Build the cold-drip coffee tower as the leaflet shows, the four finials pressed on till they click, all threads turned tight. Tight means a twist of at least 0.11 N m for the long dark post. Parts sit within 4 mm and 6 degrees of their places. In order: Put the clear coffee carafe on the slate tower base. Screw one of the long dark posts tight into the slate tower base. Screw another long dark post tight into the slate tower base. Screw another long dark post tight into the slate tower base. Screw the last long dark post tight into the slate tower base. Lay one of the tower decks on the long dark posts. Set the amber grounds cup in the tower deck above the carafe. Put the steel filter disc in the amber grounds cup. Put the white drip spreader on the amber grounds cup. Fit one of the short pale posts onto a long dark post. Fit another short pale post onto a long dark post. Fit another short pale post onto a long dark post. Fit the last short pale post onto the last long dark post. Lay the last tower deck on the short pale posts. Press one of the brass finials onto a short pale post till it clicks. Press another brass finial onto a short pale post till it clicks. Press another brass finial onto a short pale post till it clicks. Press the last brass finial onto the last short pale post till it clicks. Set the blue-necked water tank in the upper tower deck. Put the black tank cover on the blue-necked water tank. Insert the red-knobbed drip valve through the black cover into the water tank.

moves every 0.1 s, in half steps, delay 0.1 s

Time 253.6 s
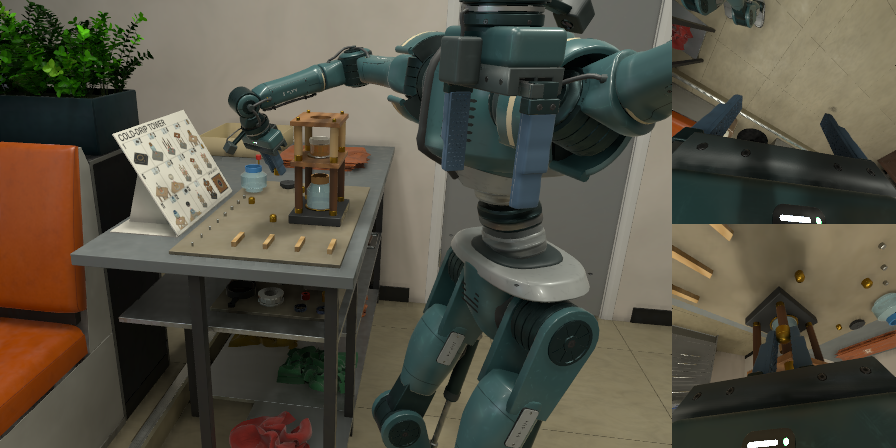C520 R465590599531586540426495567019e515527609 L536533365499600499528500404110e610492365

R548444484502578546500
R552464483499584546500e584526519
R552474483495586544500e584532515
R554480485492586539500e588516511
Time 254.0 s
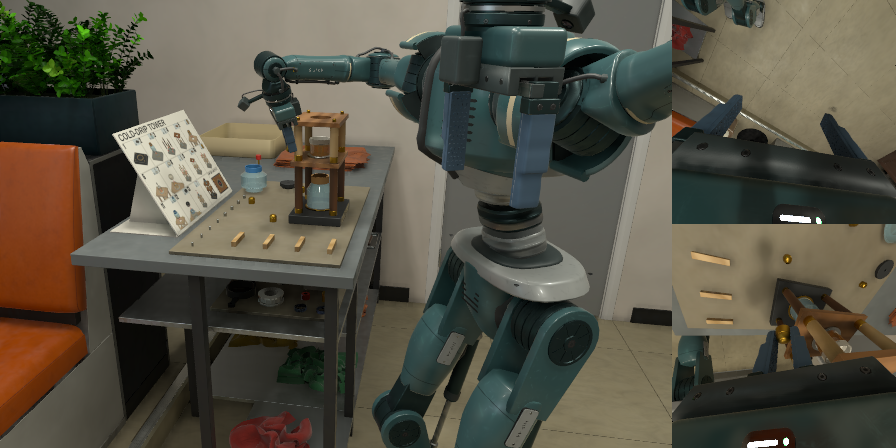C520 R475576596518594527478477595019e533530614 L536533365499600499528500404110e610492365

R553480488488588537500e598494507
R550476490485590534500e601476502
R547474492483590530500e601480494
R542474496478590527500e592506486
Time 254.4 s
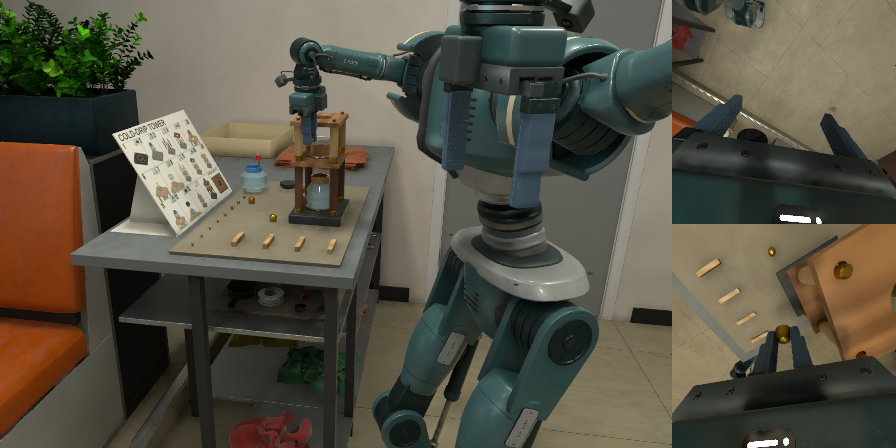C520 R486571593502599512548489587019e554530616 L536533365499600499528500404110e610492365

R537472500472590523500e586524481
R534470505469588518500e578526477
R530470510466588515500e565526474
R523470518464586512500e558526474
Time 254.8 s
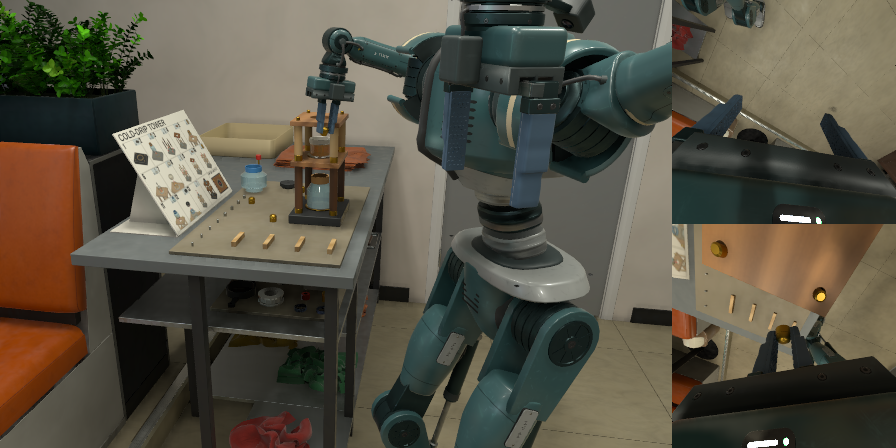C520 R495564593486599496592515536019e573533611 L536533365499600499528500404110e610492365

R515466526460586510500e545520476
R508462534455586506500e536514481
R503464540452582503500e525508486
R501470542453576500500e519510488
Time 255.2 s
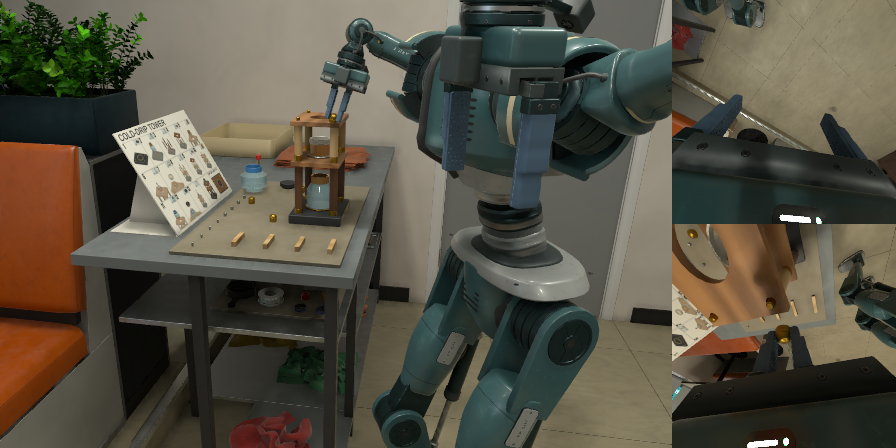C520 R499556599468592478588520458019e585538606 L536533365499600499528500404110e610492365

R500482537456568498500e508518491
R499504526468546497500e507518492
R501520514482524499500e508514491
R501516504494510499500
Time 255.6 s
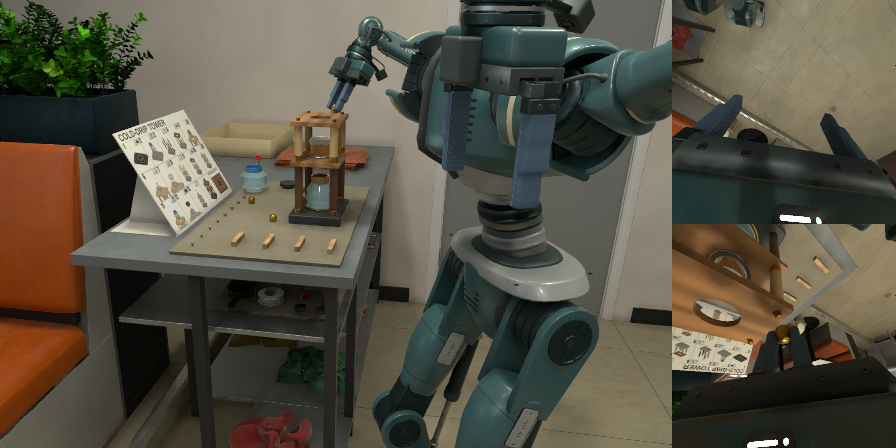C520 R499553606458586469563503423019e587541604 L536533365499600499528500404110e610492365

hold
R500502500
hold
hold
hold
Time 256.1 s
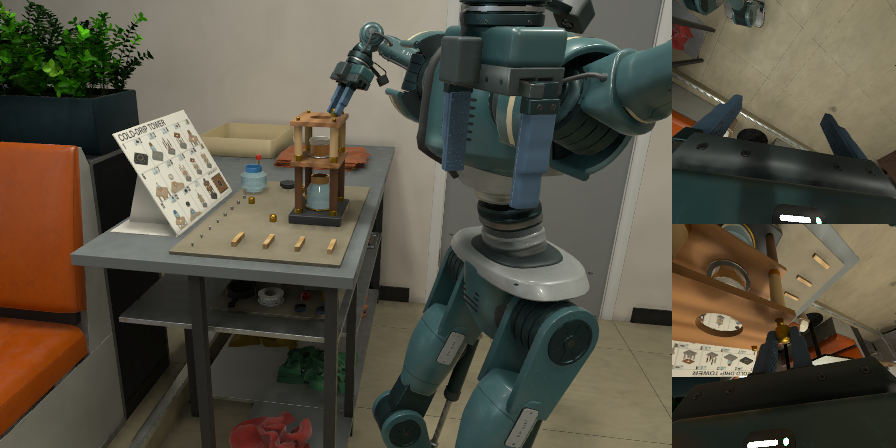C520 R499555607457585469560500420019e588542603 L536533365499600499528500404110e610492365

hold
R498500501497500500500
R497502502
R497506502
R498508501
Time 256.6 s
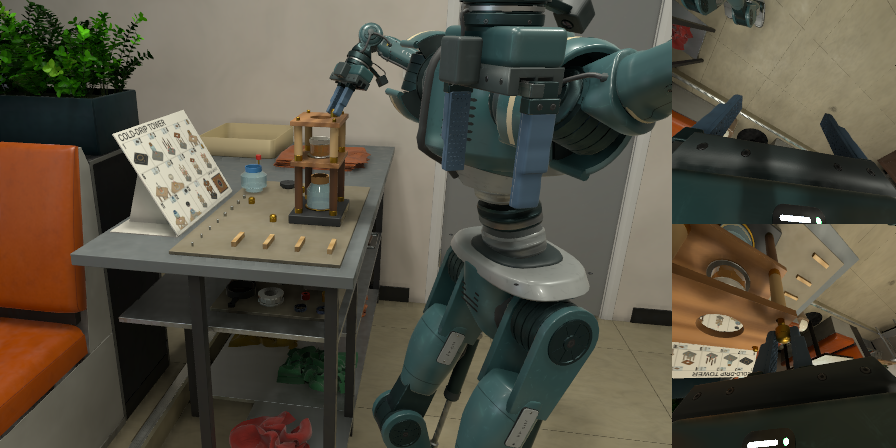C520 R499556607458585468560499420019e587541604 L536533365499600499528500404110e610492365

R500508500
R500510500
R500510500
R500508500
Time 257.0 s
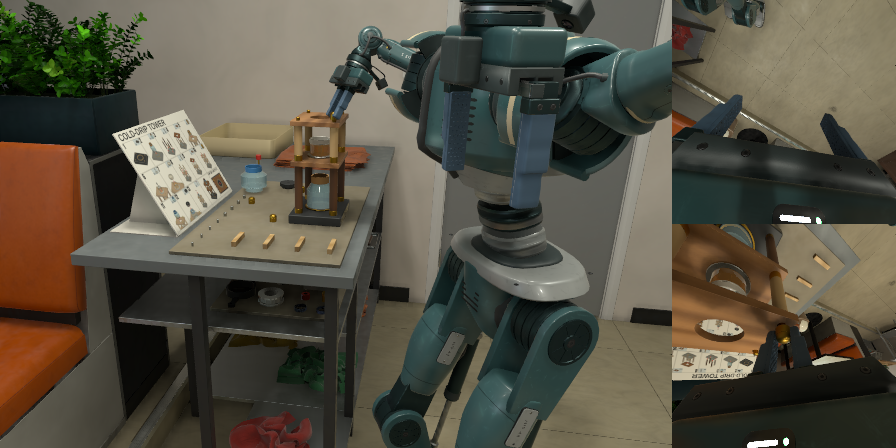C520 R498558607458585468560499420019e588542603 L536533365499600499528500404110e610492365

R500508500
R499512498
R496516498
R496520498500500497500
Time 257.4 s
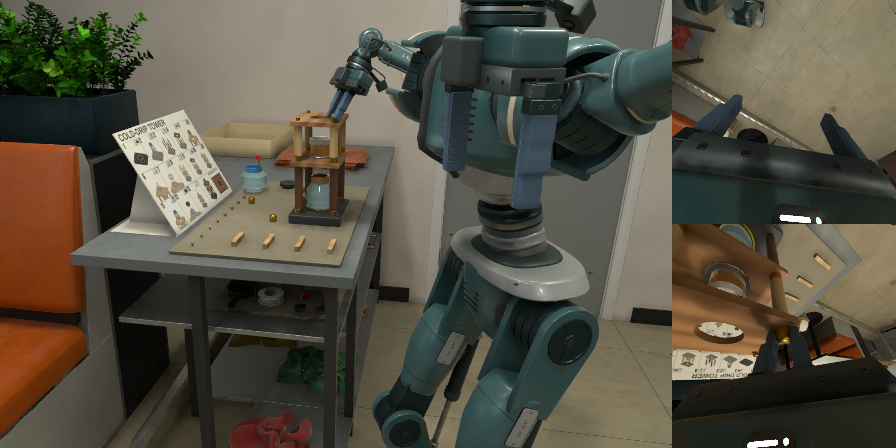C520 R498559607457584468560500420019e588542603 L536533365499600500528500404110e610492365

R496524498
R500502503499500498500
hold
hold
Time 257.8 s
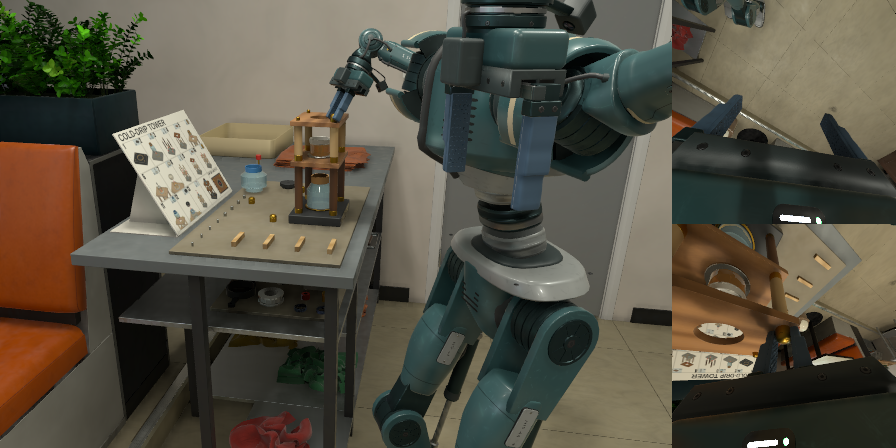C520 R498559607457584468560500420019e588542603 L536533365499600499528500404110e610492365

hold
hold
hold
R501502502500500497512
hold
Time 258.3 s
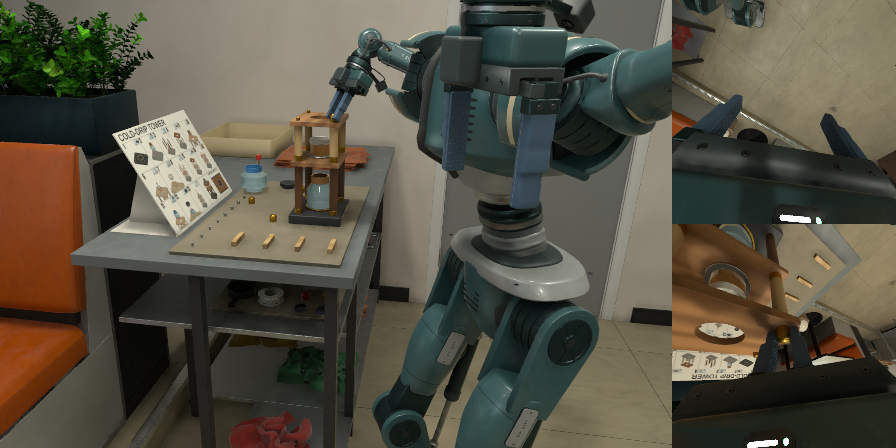C520 R498559607457584468560499420019e588542603 L536533365499600499528500404110e610492365

hold
hold
hold
hold
R500476500
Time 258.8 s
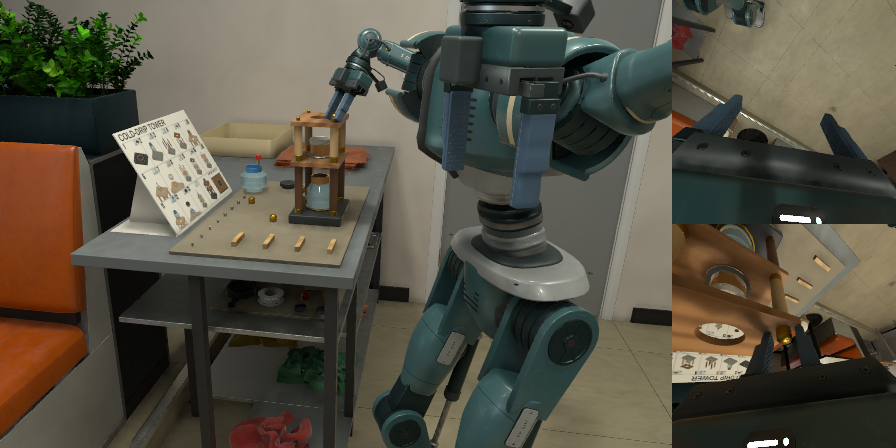C520 R498559607458585468560499420031e588541603 L536533365499600499528500404110e610492365

R500452500
R500448500e484486512
R500456500
R499474498
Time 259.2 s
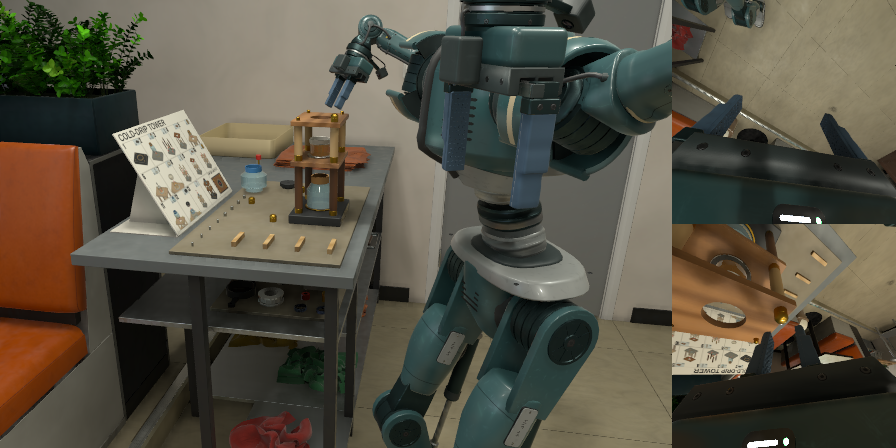C520 R498550607458585468560499420031e586539605 L536533365499600499528500404110e610492365

hold
hold
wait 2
B499497500
B497494500
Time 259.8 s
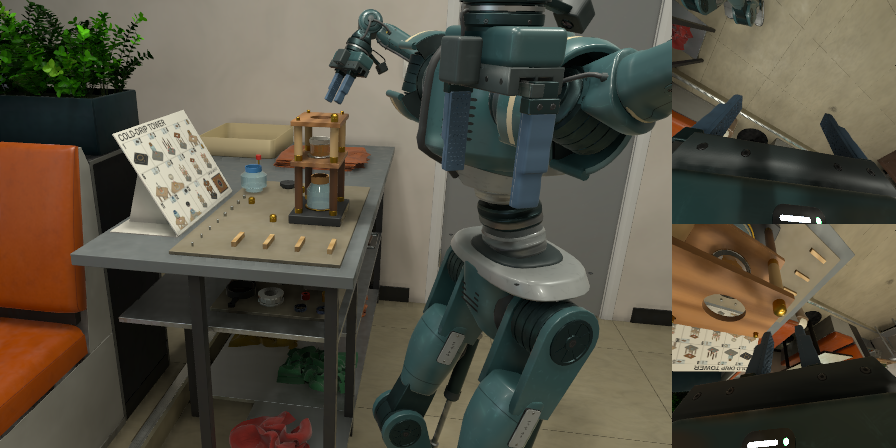C520 R498548607458585468560499420031e585537606 L536533365499600499528500404110e610492366

B495492501
B494489501
B493486502
B492483502
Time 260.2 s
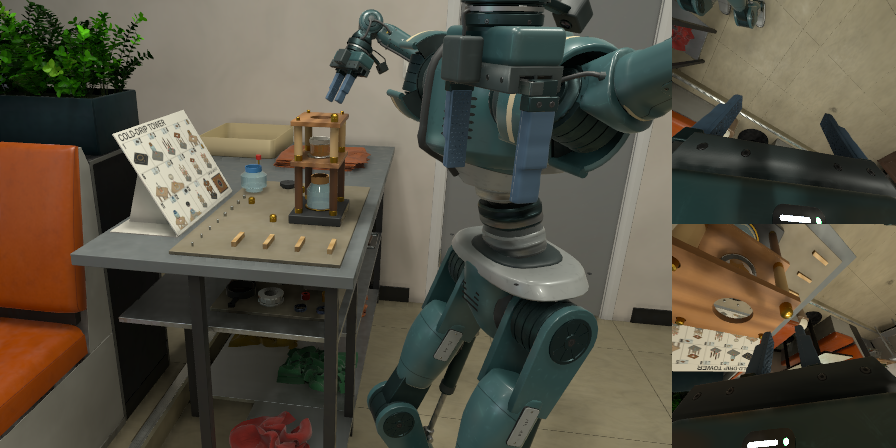C520 R499548611458585468560499420031e586537609 L537533369499600499528500404110e611492369

B490481502
B489479502
R501500502 B488477502
B487474502
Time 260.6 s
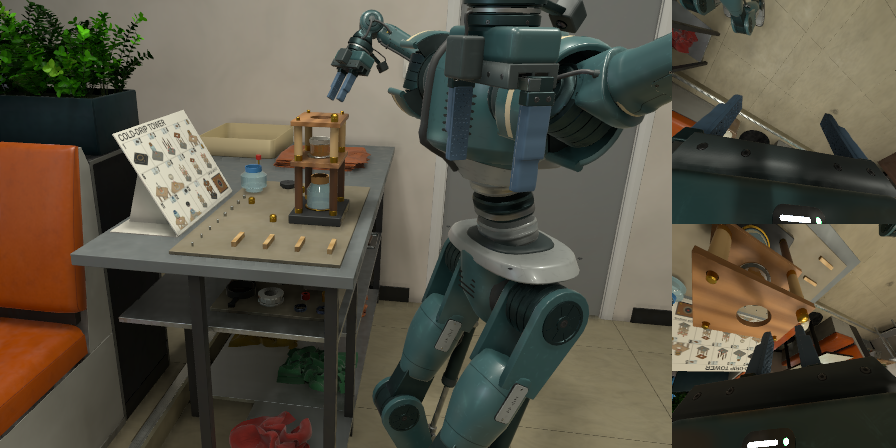C520 R500548620458585467560499420031e587537619 L539533378499600499529500404110e613492379

B486472503
B485470503
B483468503
B483467503
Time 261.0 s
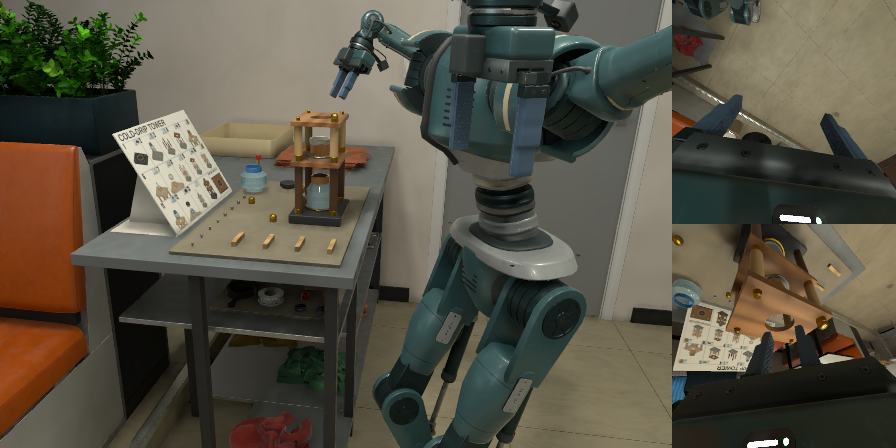C520 R501548633459585467561499421031e588537632 L542533391499600499530500404110e617492392

B482466503
B482465504
B481464504
B481462504
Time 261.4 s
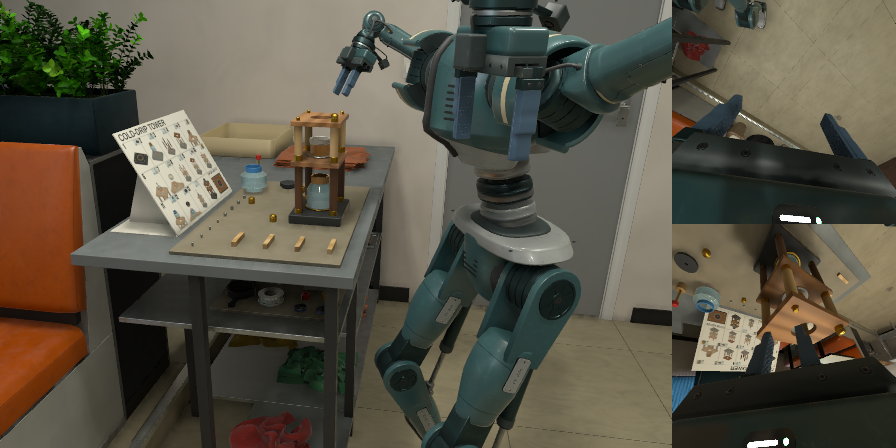C520 R503548649459585467562499421031e590537649 L547533408499600499531500405110e621492410

B481462503
B480461504
B480461504
B480461504
